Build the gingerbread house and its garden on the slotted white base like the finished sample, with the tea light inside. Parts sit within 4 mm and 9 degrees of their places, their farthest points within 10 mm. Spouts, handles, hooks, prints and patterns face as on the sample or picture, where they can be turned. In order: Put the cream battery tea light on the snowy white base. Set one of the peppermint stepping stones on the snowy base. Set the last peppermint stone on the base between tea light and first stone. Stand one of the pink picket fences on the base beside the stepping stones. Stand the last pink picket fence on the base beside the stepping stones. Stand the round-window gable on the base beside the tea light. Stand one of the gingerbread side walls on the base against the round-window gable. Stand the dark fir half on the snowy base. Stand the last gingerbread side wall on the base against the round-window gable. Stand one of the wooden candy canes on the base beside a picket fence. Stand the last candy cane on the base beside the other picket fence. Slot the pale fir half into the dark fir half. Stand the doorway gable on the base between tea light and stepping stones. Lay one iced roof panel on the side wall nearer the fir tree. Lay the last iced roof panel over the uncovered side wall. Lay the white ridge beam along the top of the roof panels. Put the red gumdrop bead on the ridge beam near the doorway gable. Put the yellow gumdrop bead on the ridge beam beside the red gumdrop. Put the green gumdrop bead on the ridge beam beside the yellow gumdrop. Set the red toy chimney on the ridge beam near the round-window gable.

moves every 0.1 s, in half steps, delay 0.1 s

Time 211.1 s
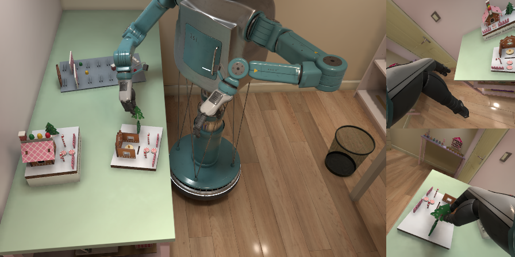C546 R451758510526596490482495402000t515540624i516555626m506545562e441728610 L525715455500600500567500574096t515512623i521394624m504394625e615663466

R498518499499500502500
R498526499
R500528500
R502528501
R500528500
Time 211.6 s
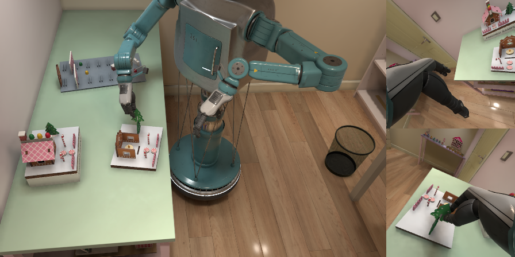C546 R451763510526596490482495402000t515540624i516555626m506545562e443729610 L525715455500600500567500574096t515512623i521394624m504394625e615663466

R500526500t503511496
R500522500
R502514501
hold
hold
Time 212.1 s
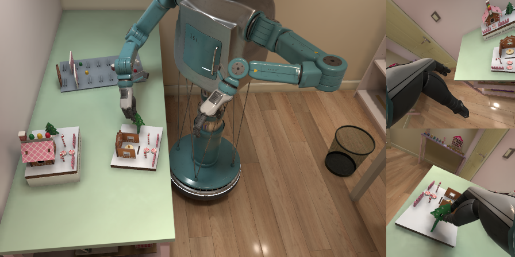C546 R451768510526596490482494402000t516540624i516555626m506545562e444731611 L525715455500600500567500574096t515512623i521394624m504394625e615663466

hold
R500500500499496504500
R501500498500494506500
R501500498500492506500
R503502499500492506500
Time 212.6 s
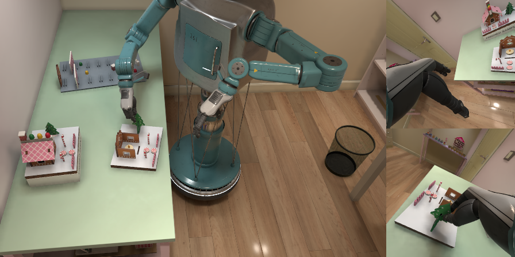C546 R451769510523597490485494401000t516540624i516555626m506545562e444730611 L525715455500600500567500574096t515512623i521394624m504394625e615663466

R500504500
R500506500
R500506500
R500508500
R500508500
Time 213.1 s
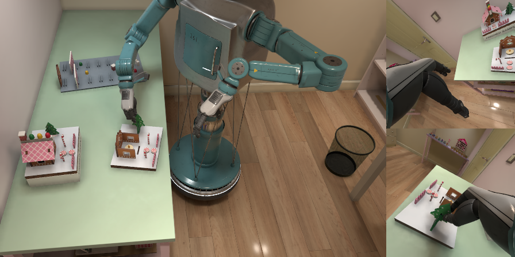C546 R451770510521597491488493401000t516540624i516555626m506545562e444730610 L525715455500600500567500574096t515512623i521394624m504394625e615663466

R500508500
R500506500
hold
hold
hold
R500508500499500502500t503520492i504480491m500499502
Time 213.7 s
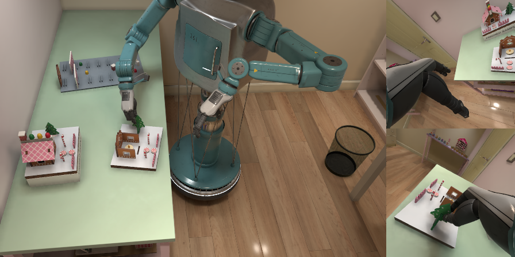C546 R451771510521597491488493401000t516540624i516555626m506545562e444731610 L525715455500600500567500574096t515512623i521394624m504394625e615663466

R500518500497502503500t504532484i507469482
R500524500497498501500t505536480i508465478m500500501
R500524500500494500500
R500522500m500501499
R500518500
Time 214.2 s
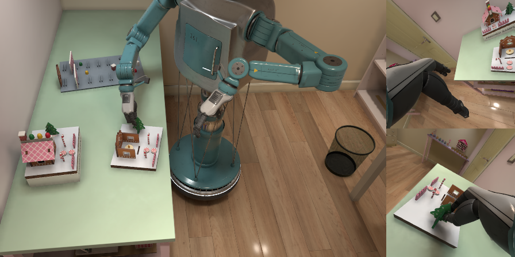C546 R451775510521597490490492401000t516541624i516554625m507545564e445731611 L525715455500600500567500574096t515512623i521394624m504394625e615663466

R500514500
R500512500
R500508500
R500506500
hold
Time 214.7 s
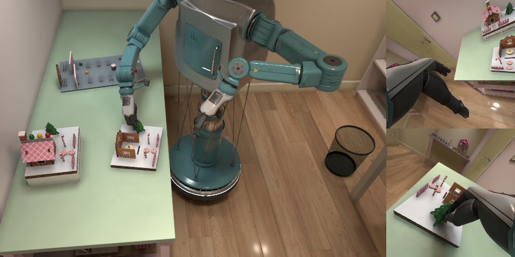C546 R451778510521597490491492401000t516541624i516554625m507545563e446732610 L525715455500600500567500574096t515512623i521394624m504394625e615662466

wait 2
R500504500t502519492i503481491
R498500499500500500500t500499500i500499500
Ri499501500
R500500500t499498500i497501500
Rt500499499i499501499
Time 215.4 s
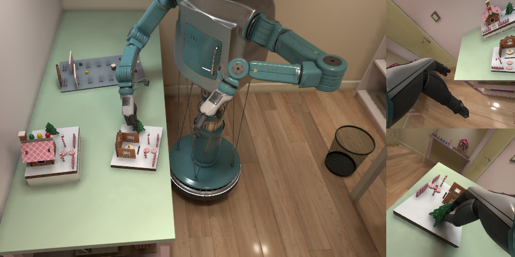C546 R451778510521597490491492401000t516539624i517556626m507545563e445732610 L525715455500600500567500574096t515512623i521394624m504394625e615663466

Rt500498500i499502499
Rt500491500i498509499m500498503
Rt500491501i498509500m500499504
Ri499506500m500499507
Rt500498500
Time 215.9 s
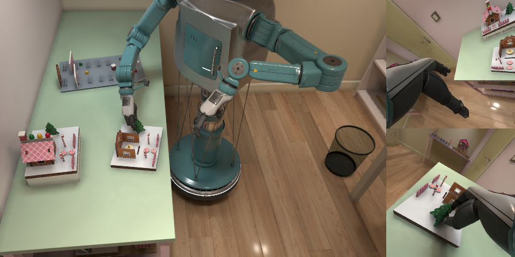C546 R451778510521597490491492401007t515531624i515563625m507544566e445732610 L525715455500600500567500574096t515512623i521394624m504394625e615663466

Ri500499500m500500502
Rm500500502
Rm500500502
hold
Rm499500502
Rm499500502
Rm500500502
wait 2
R500484500
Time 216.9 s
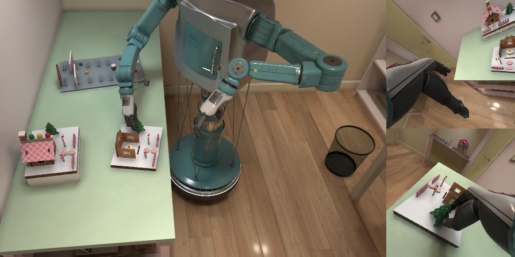C546 R451778510521597490491492401009t516530624i515565625m506543574e445732610 L525715455500600500567500574096t515512623i521394624m504394625e615663466

R500466500
R500448500
R500440500
R500446500
R500462500
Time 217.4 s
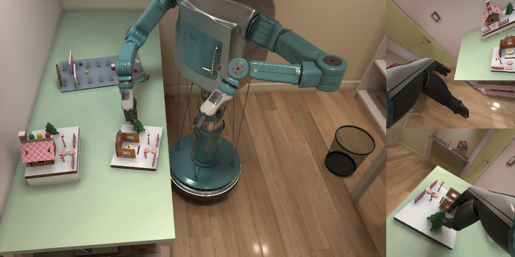C546 R451769510520597490491492401009t515530624i515564625m507543574e443730610 L525715455500600500567500574096t515512623i521394624m504394625e615663466

R500480500
hold
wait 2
Rt500498501i500502501m500500502
Rt499490502i500512502m499501512
Rt499476502i502526502m498510532
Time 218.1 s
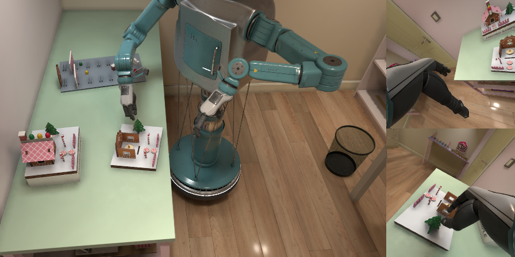C546 R451763510521597490491492401010t515529624i515565625m507543574e442729610 L525715455500600500567500574096t515512623i521394624m504394625e615663466

Rt500466499i502530499m497538546
Rt501469497i504525498m497559537
Ri505517497m500552518
Rt500491498m501526502
Rm501510499
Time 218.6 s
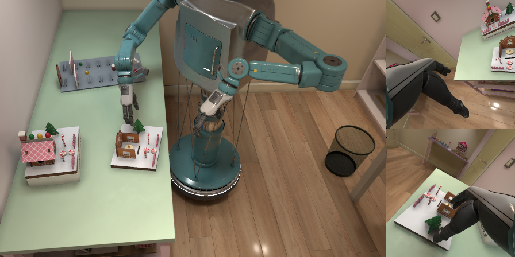C546 R451763510521597490491492401086t515493625i518600626m503588626e442729610 L525715455500600500567500574096t515512623i521394624m504394625e615663466

hold
R491498505500502500500t500505501i500494501m500495500
R479498515501506498500t500511501i500488501m500488500
R460498530499512497500t500513501i500487501m500488500
R442496544499518497500t500513500i500489500m500488500
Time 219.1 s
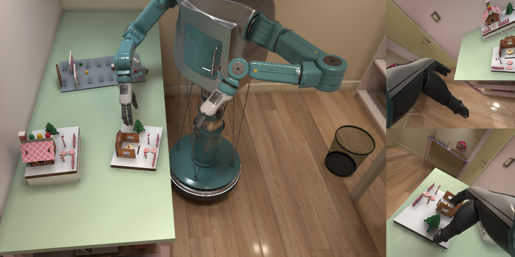C546 R449763511521597490489492401090t515493624i521598626m504599625e441728612 L525715455500600500567500574096t515512623i521394624m504394625e615663466

R426494557499524497500t500512500i500489500m500488500
R417492564500526496500t500512500i500490500m500488500
R412492566500528496500t500513500i500490500m500488500
R411492568500528496500t500511500i500489500m500488500
R411492568501528496500t500510500i500488500m500488500
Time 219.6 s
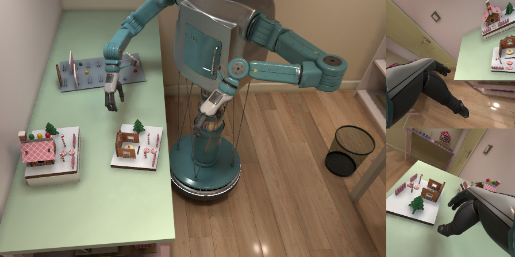C546 R430761526521596484468492406053t515513625i521581626m504580625e438723628 L525715455500600500567500574096t515512623i521394624m504394625e615663466

R411492568501528496500t500509500i500488500m500489500
R411492568500528496500t500509500i500493500m500495500
R411492568499528497500t500503500i500496500m500497500
R410492566501528498500
R412494566501528496500t500505498i500495498m500497499
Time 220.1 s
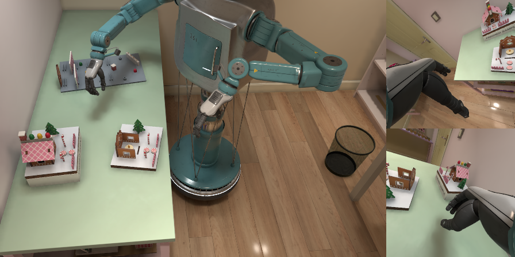C546 R406759544520596479444493417026t515526625i521566626m504567625e435714642 L525715455500600500567500574096t515512623i521394624m504394625e615663466

R411494568500528496500t500502500i500500499m500499500
R411492568500528496500i500501500
R412492566499528497500
R412492566501528498500
R411492568501528496500
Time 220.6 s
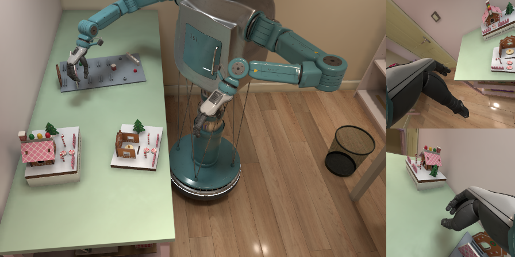C546 R383757562517595473425495434023t515528624i521566625m504566625e434707650 L525715455500600500567500574096t515512623i521394624m504394625e615663466

R411492568500528496500
R412492566500528496500
R413494567501528498500
R418498562501526498500
R423504558501524498500
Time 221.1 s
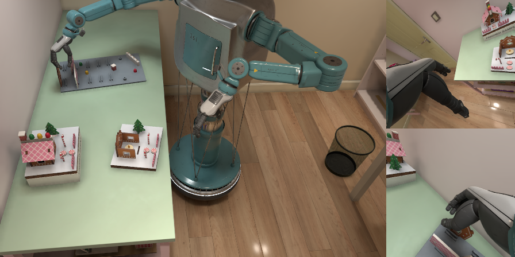C546 R359755580514594469410498455023t515528625i521566625m504566625e431703649 L525715455500600500567500574096t515512623i521394624m504394625e615663466

R442512544501520498500
R466522525501512498500
R487522510
R497512503
hold
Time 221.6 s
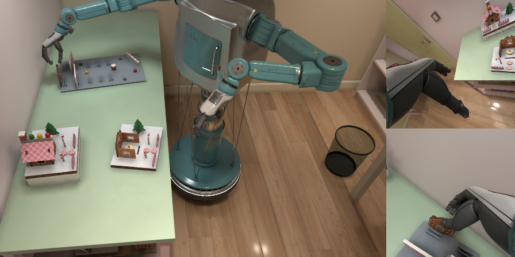C546 R346758590511594467405500469023t515528625i521566625m504566625e429705643 L525715455500600500567500574096t515512623i521394624m504394625e615663466

hold
R501516498
R501532498501502503500
R501550498
R499558502
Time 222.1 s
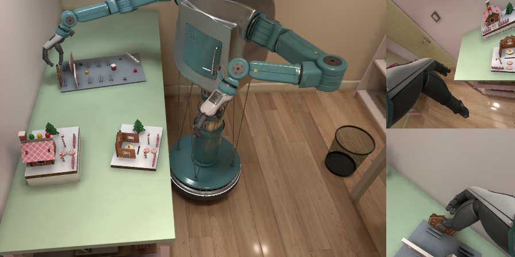C546 R346761590511594467405500469023t515528625i521566625m504566625e429706642 L525715455500600500567500574096t515512623i521394624m504394625e615663466

R500552500
R500538500
R500520500
hold
hold
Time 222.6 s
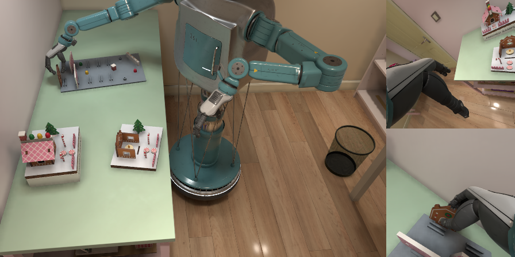C546 R346773590510594467405499469023t515528625i521566625m504566625e430711637 L525715455500600500567500574096t515512623i521394624m504394625e615663466

Rt500503500i500497500m500497500
Rt500505500i500495500m500495500
Rt500505500i500495500m500495500
Rt500505500i500495500m500495500
Rt500505500i500495500m500495500
Rt500505500i500495500m500495500
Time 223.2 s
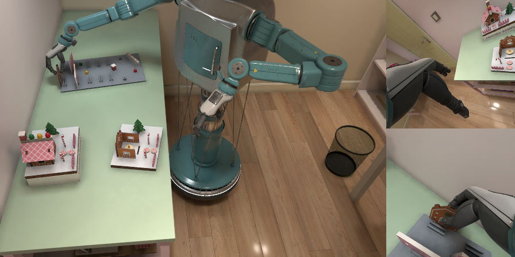C546 R346773590510594468405499469012t515533625i521560625m504560626e430711637 L525715455500600500567500574096t515512623i521394624m504394625e615663466

Rt500505500i500494500m500494500
Rt500505500i500494500m500494500
Rt500501499i500496499m500499499
Rt500506497m500499498
Rt501512496i499496498m500498498
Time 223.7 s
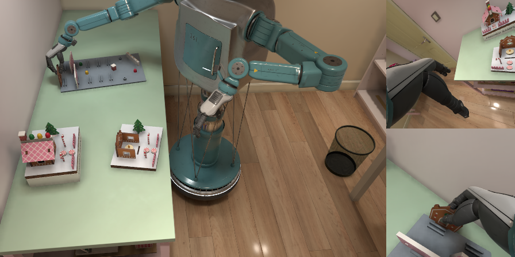C546 R346773590510594468405499469003t515537625i521554626m504554626e430711637 L525715455500600500567500574096t515512623i521394624m504394625e615663466

Rt501514495i499494497m500496498
Rt501512496
Ri500492497
hold
hold
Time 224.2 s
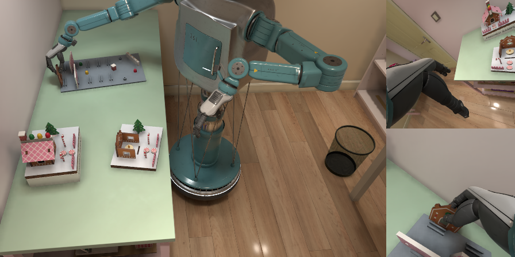C546 R346773590510594468405499469001t515539624i521555625m504555625e430711637 L525715455500600500567500574096t515512623i521394624m504394625e615663466

R500484500
R500470500
R500462500
R500468500
R500480500
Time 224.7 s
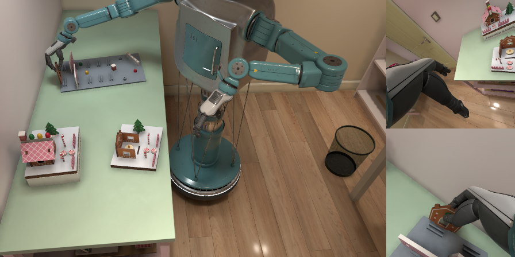C546 R346768590510594468405499469001t515539624i522555625m504555625e430709640 L525715455500600500567500574096t515512623i521394624m504394625e615663466

hold
R500498500
hold
hold
B501504500
B505514499
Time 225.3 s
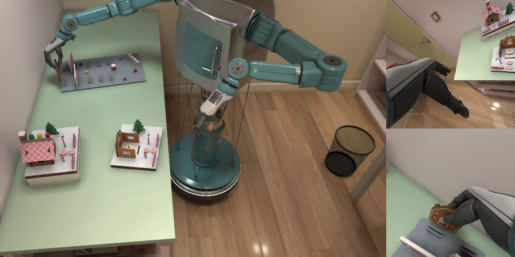C546 R346766590510594468405499469001t515539624i522555625m504555625e430708641 L525715455500600500567500574096t515512623i521394624m504394625e615663466

B511527499
B516539499
B519547499
B520552498
B520552498
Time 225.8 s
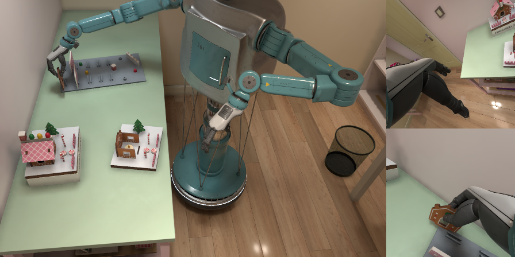C546 R355766572510594467405499470001t515539624i522555625m504555625e438708625 L534715436500600500568500574096t515512623i521394624m504394625e622663450

B519548498
B516541499
B512530499
B507516499
hold
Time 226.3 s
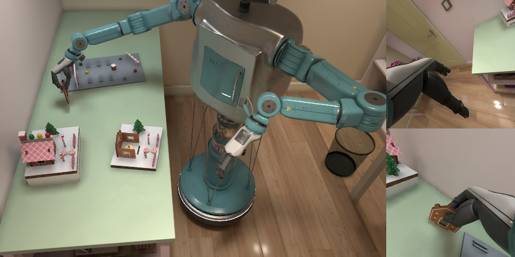C546 R366765551509594468405499470001t515539624i522555625m504555625e449708602 L544716414500600501568500573096t515512623i521394624m504394625e633663426

hold
hold
hold
hold
hold
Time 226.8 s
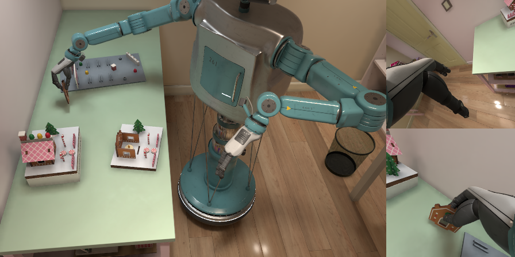C546 R366766551509594468404499470001t515539624i522555625m504555625e450708602 L543715415500600500568500573096t515512623i521394624m504394625e633663425

hold
hold
hold
R500484500
R505466498
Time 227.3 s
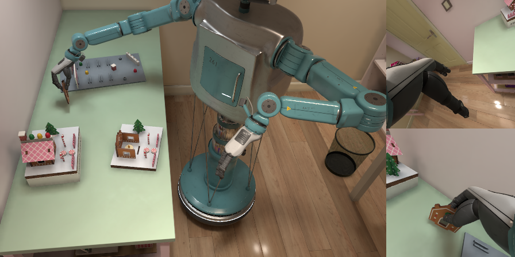C546 R366765551510594467404499470001t515539624i522555625m504555625e450708601 L543715415500600500568500573096t515512623i521394624m504394625e633663425

R524452484499502502500
R549452468500506504500
R570460452500508506500
R585470443498508506500
R591480437498508506500i499491497m500495498
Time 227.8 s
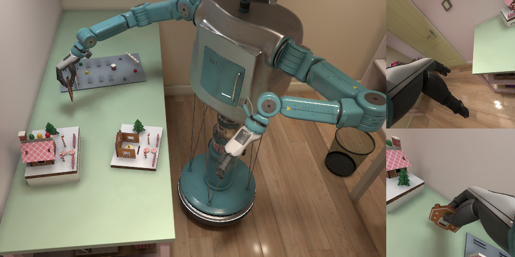C546 R377755544504595468403496475001t515539624i522555625m504555625e453703612 L543715415500600500568500573096t515512623i521394624m504394625e633663425

R593482433497510507500
R595484434497510507500
R594484436497510507500
R592486435497510507500
R592486435499508508500
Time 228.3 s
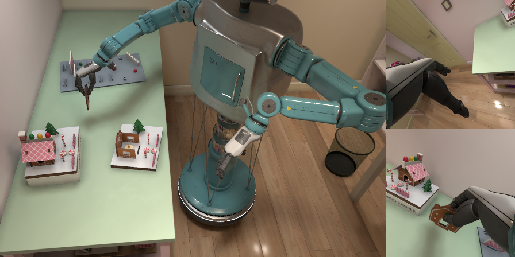C546 R401750526495594466402488484001t515538624i521554626m504554625e460712613 L543715415500600500568500573096t515512623i521394624m504394625e633663425

R592484435499508508500
R592484435499510508500
R592486435499510508500
R592486435499508508500
R593486438499508508500
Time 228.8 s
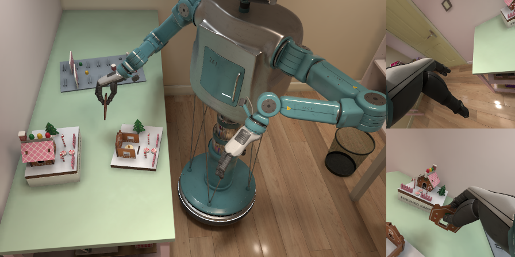C546 R425746509484593466402481493001t515538624i521554626m504554625e468728599 L543715415500600500568500573096t515512623i521394624m504394625e633662425

R593486438497510507500e536542413
R592486435497510507500e538534410
R590488434499510508500e543528407
R589496438499508508500e553524414
R582510444500508506500e563522428
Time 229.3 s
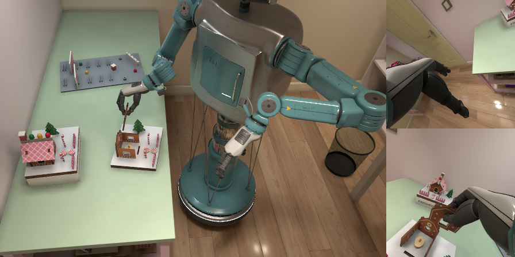C546 R449743492474590466404473502001t515538624i521554626m504554625e478738575 L543715415500600500568500573096t515512623i521394624m504394625e633662425

R568532454500506504500
R551550464499504504500
R530564479499502502500
R514570492
R504570500500500500500
